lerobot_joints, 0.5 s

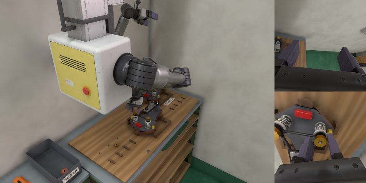R joints 68 4 -117 93 64 -65 -103, 359 58 155, 0 0 -100, -39 92 0, 36. L joints 59 13 -17 109 34 -90 43, 624 128 691, 82 -42 -39, -20 -85 49, 94. Torso joints 634. Base. Camera -518 -653 972, 68 53 -51, 61 -79 -1
{"right_j1.pos": 68.0, "right_j2.pos": 3.8, "right_j3.pos": -117.0, "right_j4.pos": 92.8, "right_j5.pos": 64.2, "right_j6.pos": -64.7, "right_j7.pos": -102.6, "right_grip.pos": 38, "left_j1.pos": 59.1, "left_j2.pos": 12.7, "left_j3.pos": -16.9, "left_j4.pos": 108.7, "left_j5.pos": 33.8, "left_j6.pos": -90.2, "left_j7.pos": 43.1, "left_grip.pos": 100, "t1.pos": 634.3, "forward.pos": 0.0, "left.pos": 0.0, "turn_left.pos": 0.0}

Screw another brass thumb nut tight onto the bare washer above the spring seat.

{"right_j1.pos": 74.0, "right_j2.pos": 0.3, "right_j3.pos": -124.7, "right_j4.pos": 92.9, "right_j5.pos": 69.2, "right_j6.pos": -57.7, "right_j7.pos": -151.8, "right_grip.pos": 38, "left_j1.pos": 59.2, "left_j2.pos": 12.6, "left_j3.pos": -16.9, "left_j4.pos": 108.7, "left_j5.pos": 33.8, "left_j6.pos": -90.3, "left_j7.pos": 43.1, "left_grip.pos": 100, "t1.pos": 633.4, "forward.pos": 0.0, "left.pos": 0.0, "turn_left.pos": 0.0}
